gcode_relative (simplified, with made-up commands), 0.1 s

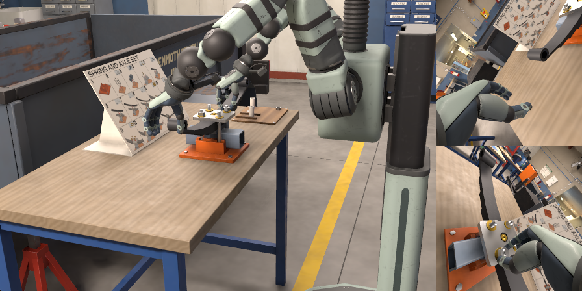R 439 -49 942, 2 2 -100, 86 50 3, 6, tips 12 26 104, 13 53 105, 5 37 53, -8 36 47. L 433 381 998, 0 -1 -100, -97 25 0, 40, tips 37 -22 103, 17 -75 105, 6 -75 107, -11 -74 102. Base. Camera -108 1451 1388, 34 -88 -34, -94 -35 -3

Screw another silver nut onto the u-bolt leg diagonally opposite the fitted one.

T1 G91 G1 X0.2 Y-0.1 Z1.0 A0.0 B0.0 C1.0 S7.2
T1 M100 (thumb) 0.0 -1.1 0.0
T1 M100 (index) 0.0 1.1 0.0
T2 G91 G1 X0.0 Y0.0 Z0.0 A0.0 B0.0 C0.0 S39.9
